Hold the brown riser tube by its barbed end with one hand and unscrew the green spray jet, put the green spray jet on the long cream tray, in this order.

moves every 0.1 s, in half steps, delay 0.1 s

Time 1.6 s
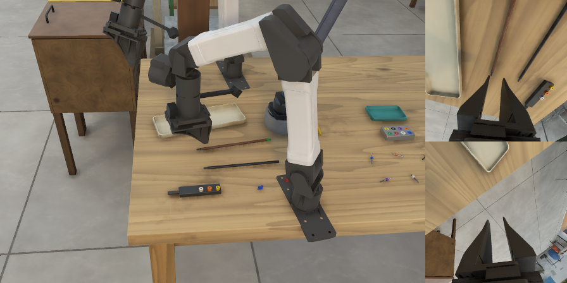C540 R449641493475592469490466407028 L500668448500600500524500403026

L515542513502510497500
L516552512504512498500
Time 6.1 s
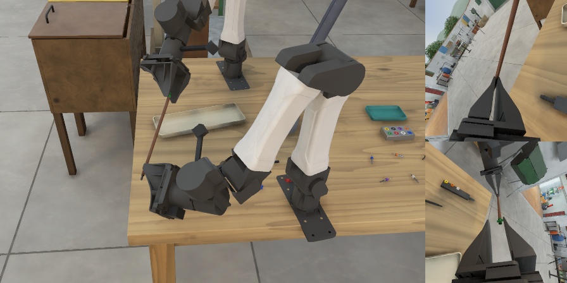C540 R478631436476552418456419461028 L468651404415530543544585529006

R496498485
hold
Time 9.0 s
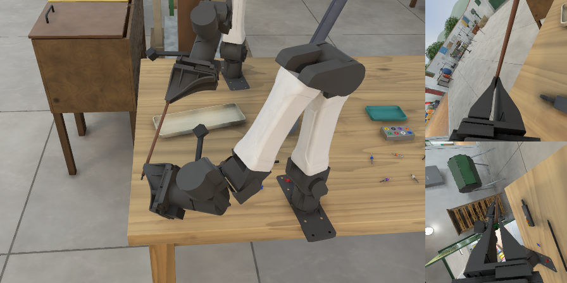C540 R477629435477549416488584553011 L468651404415530543544585528006

R501502506509486524500
R499504504503500502500
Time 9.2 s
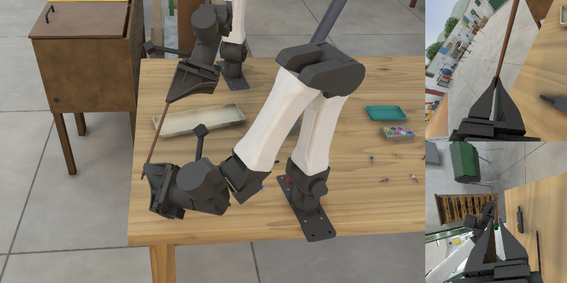C540 R477630435477550417472579555028 L469650404415530544544585528006

R498506503492524464500
R498510503482546427500
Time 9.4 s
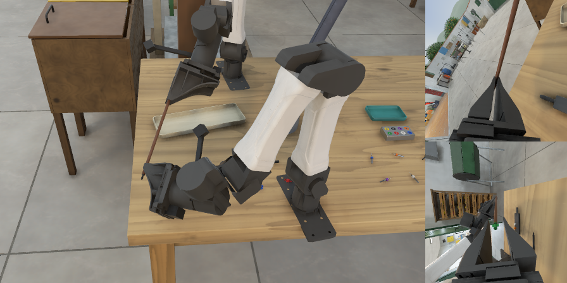C540 R477630435477550417474579555028 L469650404415530544544585528006

R496508499472562403500
R501504496470564396500
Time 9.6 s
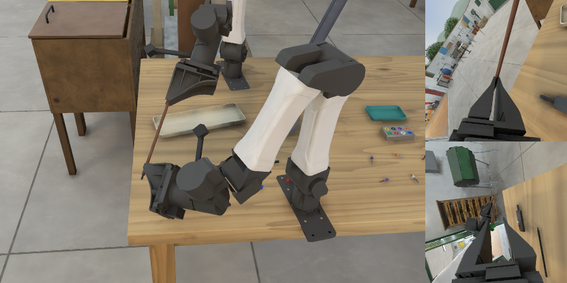C540 R477631436476551417506586551028 L468650404415530544544585528006

R504506495469566393500
R507506498471564391500
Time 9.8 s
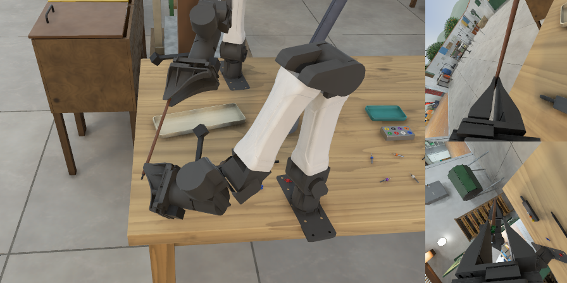C540 R477631436476551417545581537028 L469650404415530544544585528006

R501504498471566391500
R499502502471568391500
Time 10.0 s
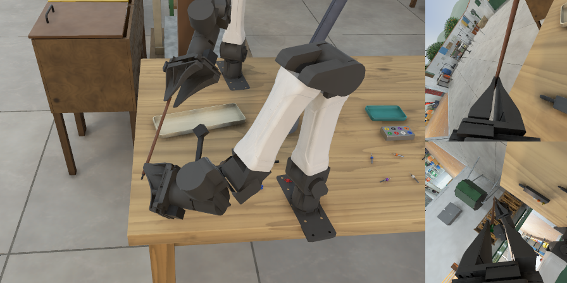C540 R478632435477551417576562517028 L469650404415530544544585528006

R498502499469568393500
R501502498469568390500
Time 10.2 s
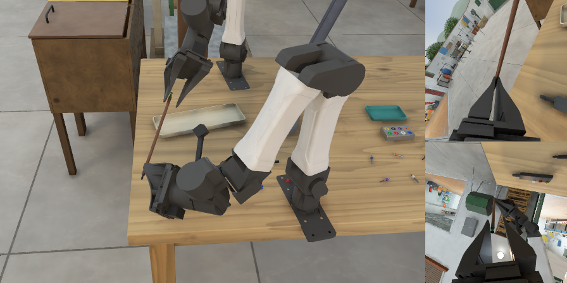C540 R477632436476551418594533493028 L469650404415530544544585528006

R502504497469566390500
R502502497469566390500
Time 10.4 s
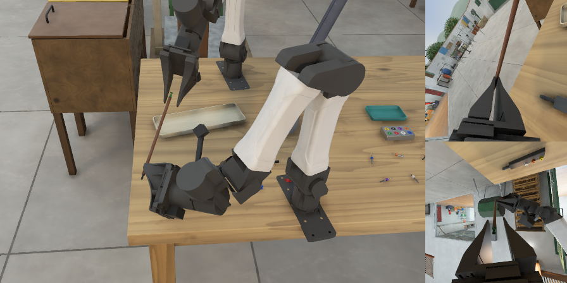C540 R478632436476551418595497470028 L469650404415530544544585528006

R501492498467564393500
R502484501465564395500
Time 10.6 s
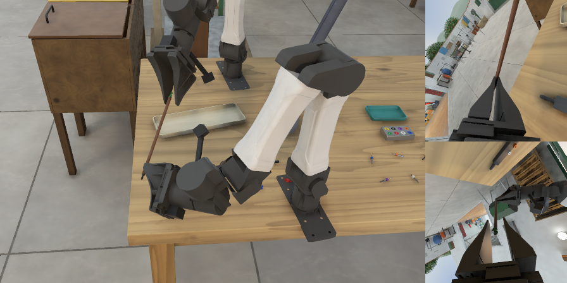C540 R478632435476551417580462453028 L469650404415530544544585528006

R502488504470556409500
R504490505476544425500
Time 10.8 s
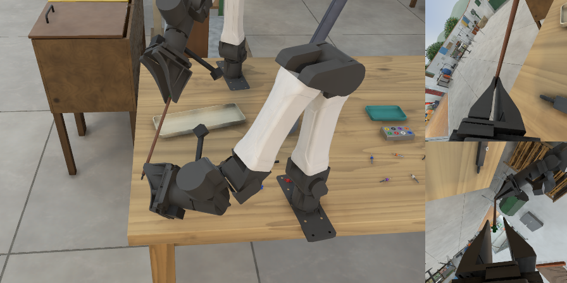C540 R478631435476551417551434445028 L469650404415530544544585528006

R502488504482526457500
R500486503489512482500
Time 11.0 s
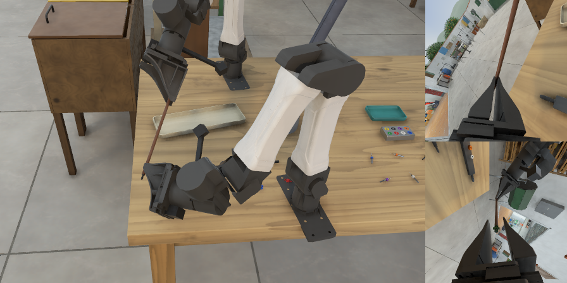C540 R478631435476551417527422444028 L469650404415530544544585528006

hold
hold
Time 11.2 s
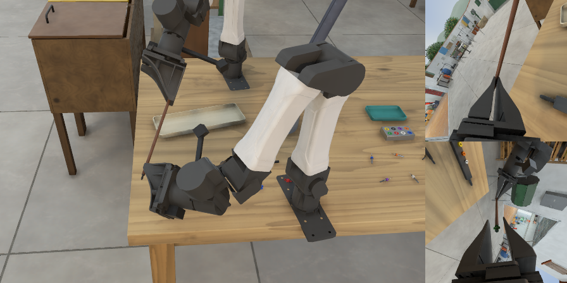C540 R478631435476551417523420444028 L469650404415530544544585528006

R500488503497500500481
hold
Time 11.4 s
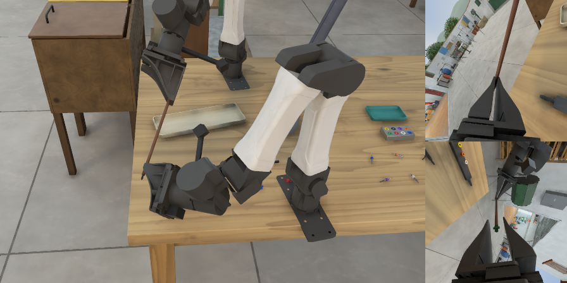C540 R478631435476551417522420444028 L469650404415530544544585528006

hold
hold
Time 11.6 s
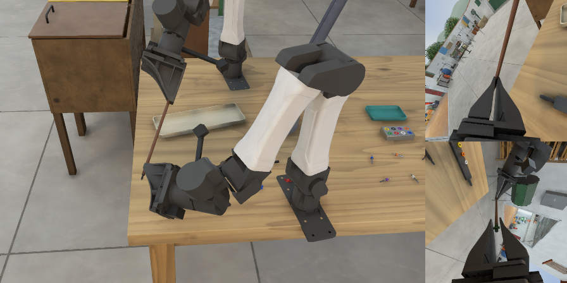C540 R478631435476551417522420444011 L468650404415530544544585528006

R499490502498496506500
R498498499510474540497
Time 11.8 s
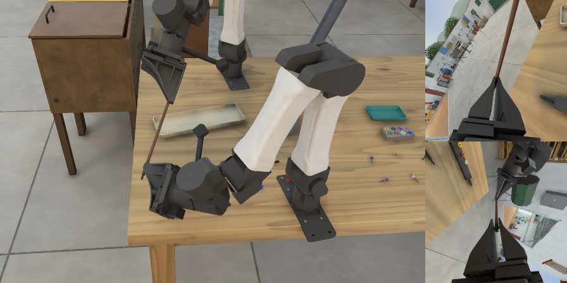C540 R478631435476551417523420444011 L468650404415530544544585528006

R498508499526450579500
R493508500535436605500
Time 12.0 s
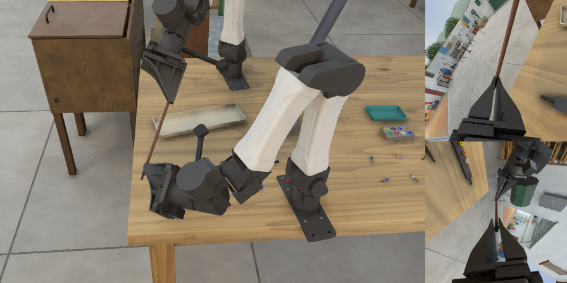C540 R479631435477550417539427445011 L469650404415530544544585528006

R494508501537432612500
R498502503534432612500
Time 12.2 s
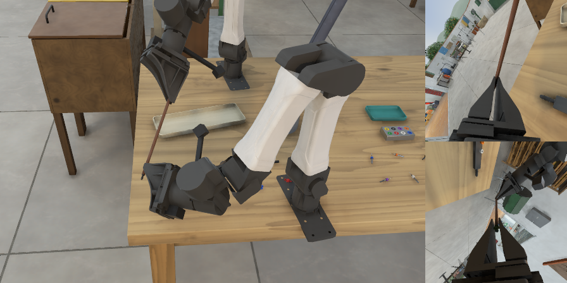C540 R478631436476551417573453450011 L468650404415530544544585528006

R502496507533432611500
R504492505534432612500
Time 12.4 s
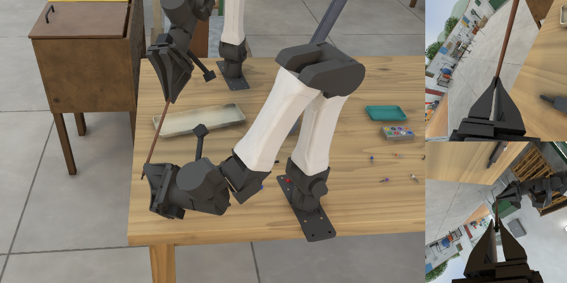C540 R477631436476550417593488465011 L468651404415530543544585528006

R504490501531432613500
R506490502531432613500
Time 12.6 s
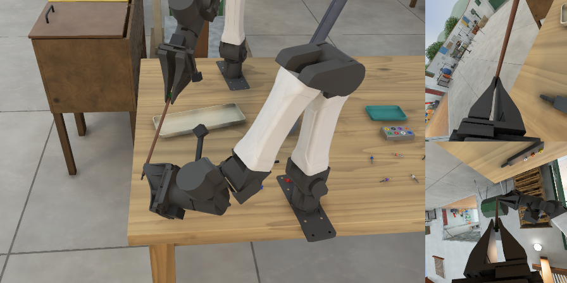C540 R477631436475550417596527487011 L468651404415530543544585528006

R509490502531430613500
R509490502534432612500
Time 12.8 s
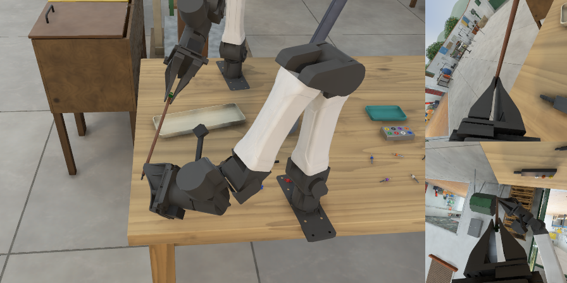C540 R476630436475549417580559511011 L469650404415530544544585528006

R508492503534432612500
R508494503533432611500
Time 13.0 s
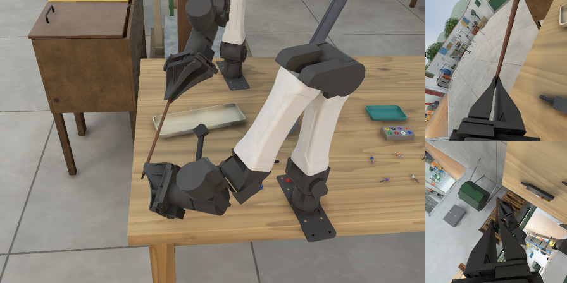C540 R476630436475549417549581533011 L469650404415529544544585528006

R508496503532434605500
R506498505525450581500
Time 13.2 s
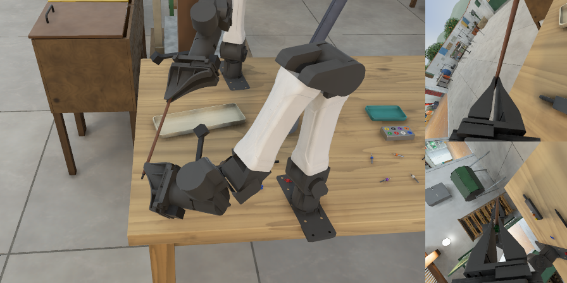C540 R476629435476549416508587548011 L469650404415529544544585528006

R506500505518466553517
R506506505511482526500
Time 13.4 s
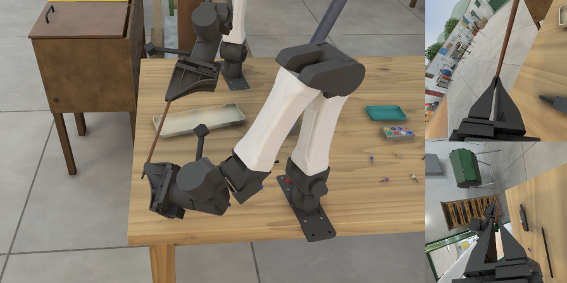C540 R477629435476549416479582554011 L469650404415529545544585528006

R505510504505498504500
R502510504492522464500
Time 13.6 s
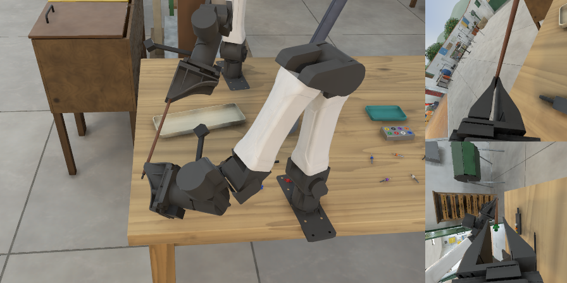C540 R477629435476550417471578555028 L469650404415529544544585528006

R499514504483546425500
R502510501474560401500
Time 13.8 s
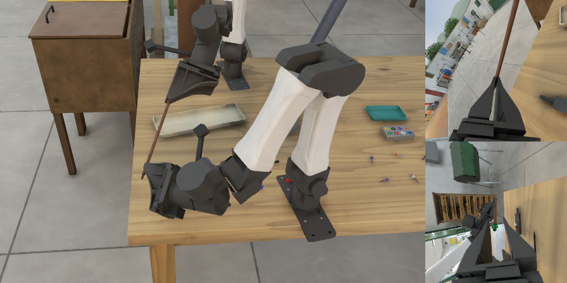C540 R477631436476551417487583555028 L469650404415529544544585528006

R502504497469564393500
R502504497469566390500
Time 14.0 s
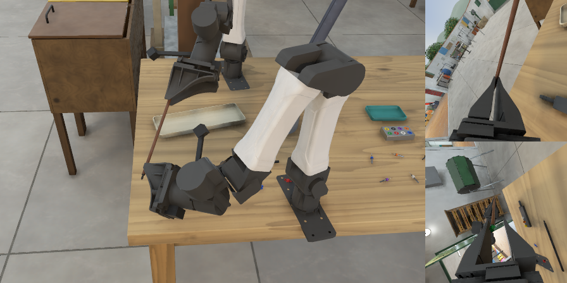C540 R477631436476551417526586545028 L469650404415530544544585528006

R504506498470566389500
R500504500471568391500
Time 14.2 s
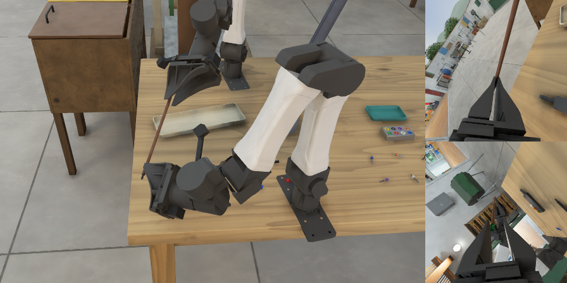C540 R478631436477551417563573527028 L469650404415530544544585528006

R497502500471568391500
R500500497469568390500
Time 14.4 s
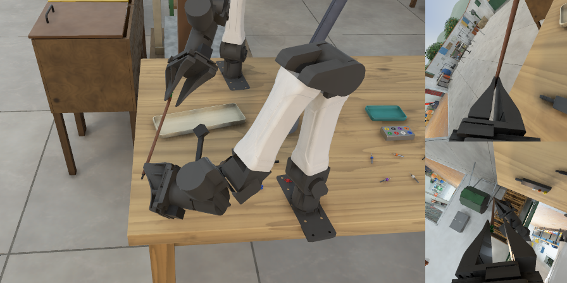C540 R478632436476551417588548504028 L469650404415530544544585528006

R500500497469568390500
R501502498471566391500
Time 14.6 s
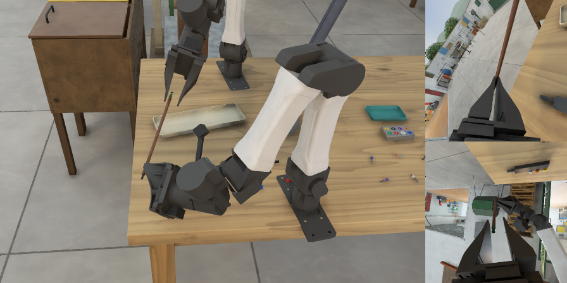C540 R478631436476551417597514480028 L469650404415530544544585528006

R501502498469566390500
R500492500466566391500
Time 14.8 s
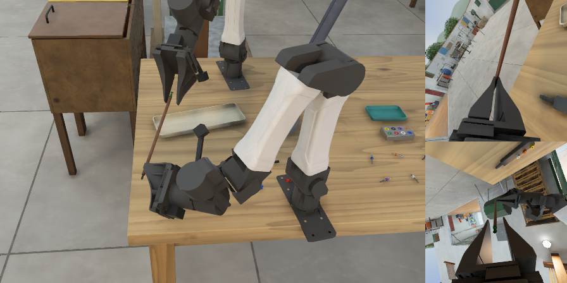C540 R478631436476551418589478461028 L469650404415530544544585528006

R502484501464564394500
R502490504469556407500
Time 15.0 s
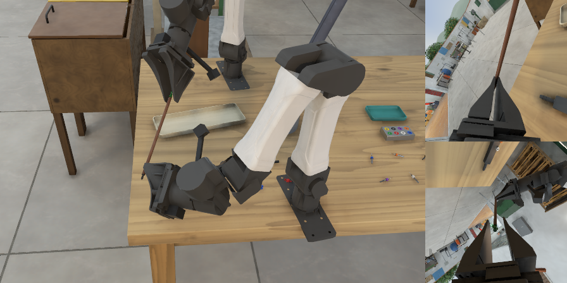C540 R478630435476550417565445448028 L469650404415530544544585528006

R502492507476544425500
R501490506485526457500
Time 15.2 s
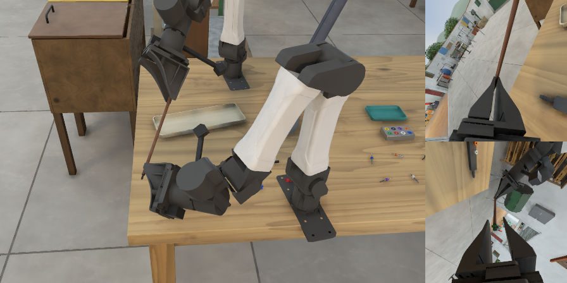C540 R478630436476551417536425444028 L469650404415530544544585528006

hold
R502486501494502495500
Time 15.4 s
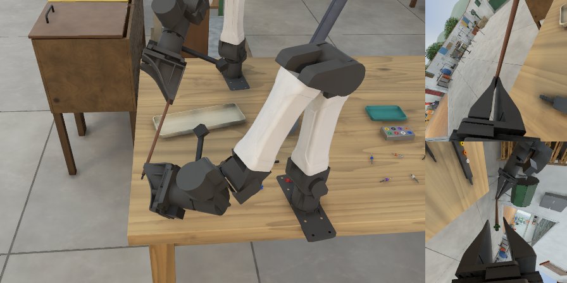C540 R478630436476551417522420444028 L469650404415530544544585528006

hold
hold
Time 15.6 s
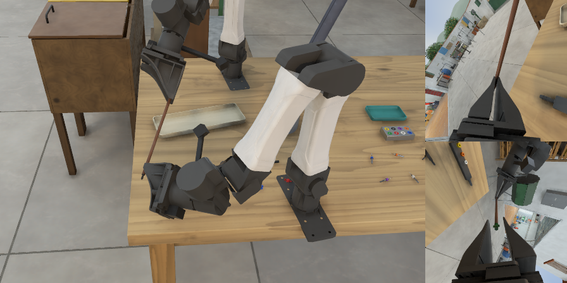C540 R478630436476551417521419445028 L469650404415530544544585528006

R500490503496500502481
hold
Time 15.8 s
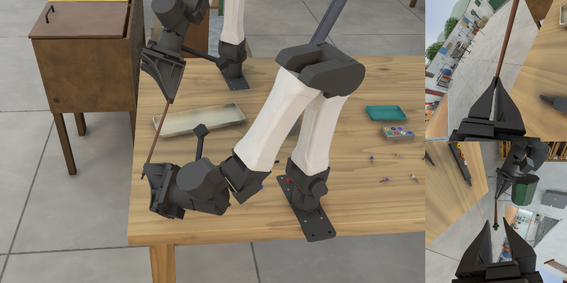C540 R478630436476551417521419445028 L469650404415530544544585528006

hold
hold
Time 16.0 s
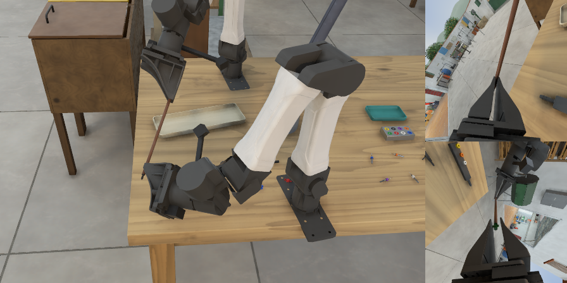C540 R478630436476551417521419445011 L469650404415530544544585528006

R499492502498496506500
R500500500512476541497
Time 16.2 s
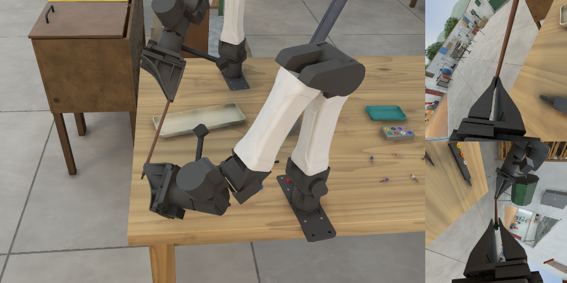C540 R478630436476551417521419445011 L469650404415530544544585528006

R498508499526452579500
R493508500535436605500
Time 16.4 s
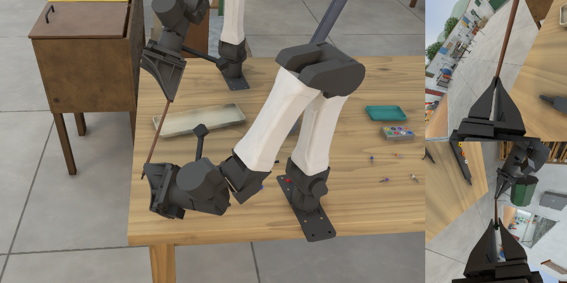C540 R479630436476550417538426445011 L469650404415530544544585528006

R496508499537432612500
R500502503536430613500
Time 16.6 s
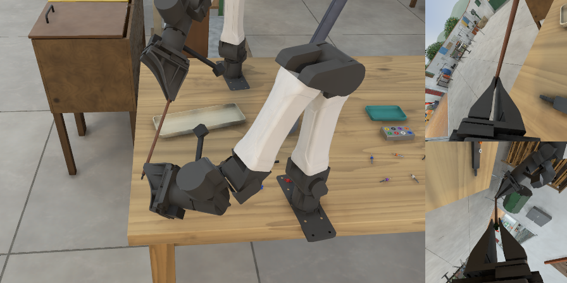C540 R478630436476550417571451450011 L469650404415530544544585528006

R502498507535432615500
R504494505534432612500
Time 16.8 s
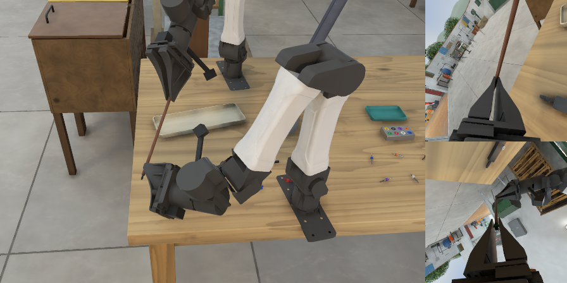C540 R477630436476550417593487465011 L468650404415530544544585528006

R503490502533432614500
R506492502533432614500
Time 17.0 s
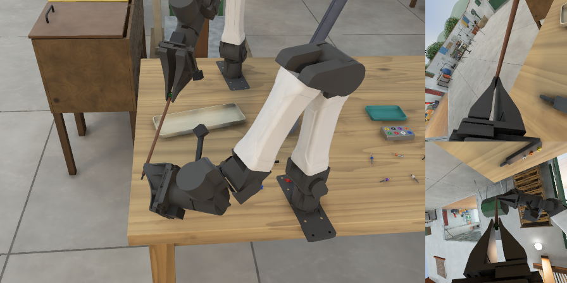C540 R477630436475550417596525487011 L469650404415530544544585528006

R506492502531432613500
R508494503533432614500
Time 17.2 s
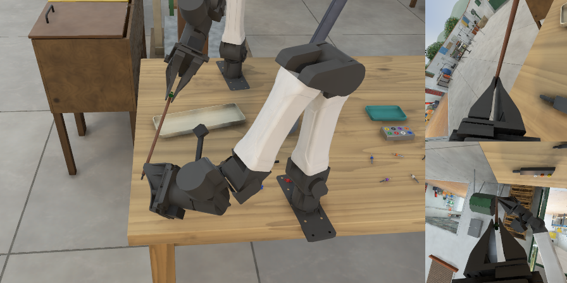C540 R477630436475550417580558511011 L469650404415530544544585528006

R508496503533432614500
R506496505534432612500
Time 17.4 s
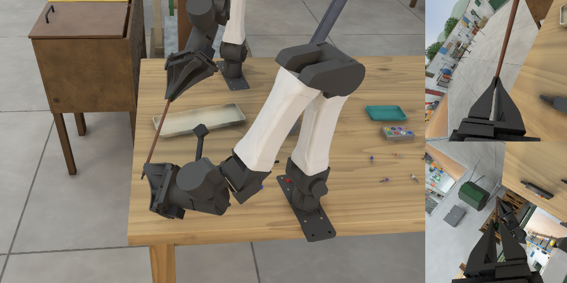C540 R477629436475549417549581533011 L469650404415530544544585528006

R505498506533434607500
R505500506526450583500
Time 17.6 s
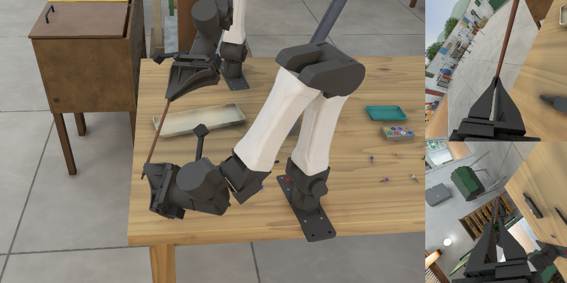C540 R477629436476549416509587548011 L469650404415530544544585528006

R507502508517466555517
R504506505510482527500
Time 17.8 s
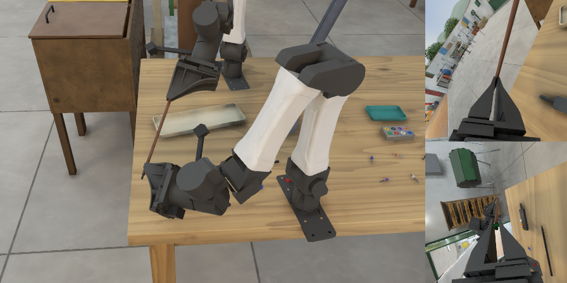C540 R477629436476549416479582554011 L469650404415529544544585528006

R504510505506496505500
R500508503493522465500
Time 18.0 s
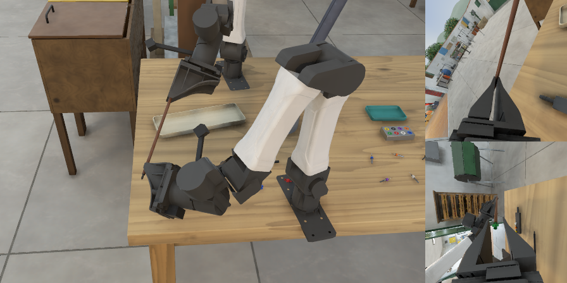C540 R478629436476550417471578555028 L469650404415529544544585528006

R499512502483546425500
R498504496472562400500
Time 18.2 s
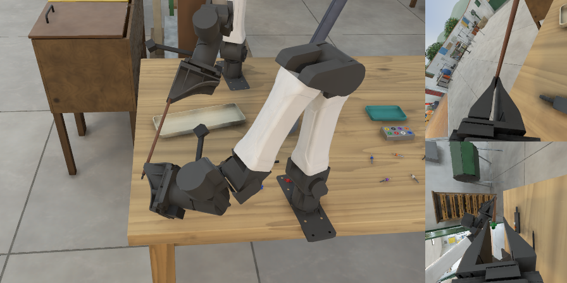C540 R478631437476551417486583555028 L469650404415530544544585528006

R498504496471566391500
R501504498469568390500
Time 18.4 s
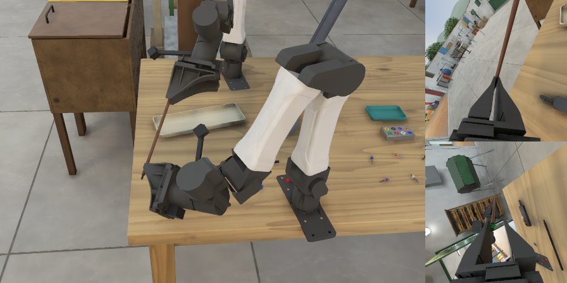C540 R477630436476551417526586545028 L469650404415530544544585528006

R504504498471566391500
R498504499471568391500
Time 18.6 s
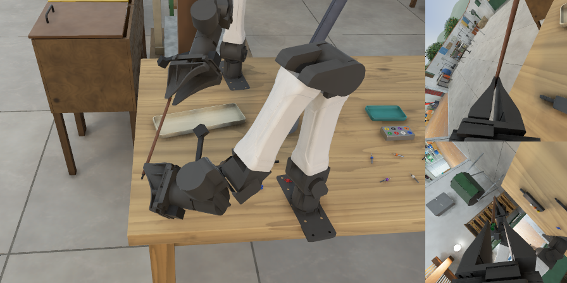C540 R478631436476551417562573527028 L469650404415530544544585528006

R496502499470568389500
R497500498469568390500
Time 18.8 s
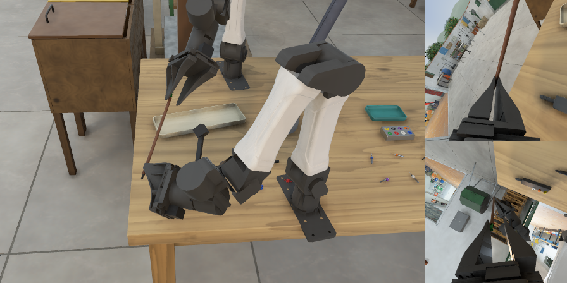C540 R478631436476551417588548504028 L469650404415530544544585528006

R498500499469568390500
R500502497469566390500
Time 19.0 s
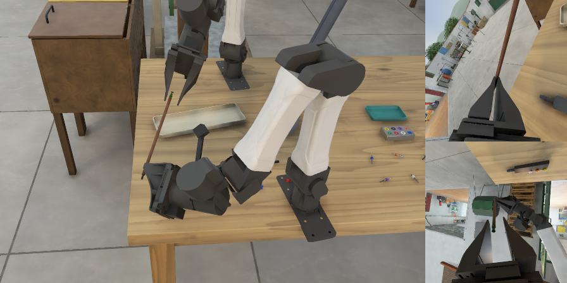C540 R478631436476551418597514480028 L469650404415530544544585528006

R498504499468566392500
R498492499466566391500
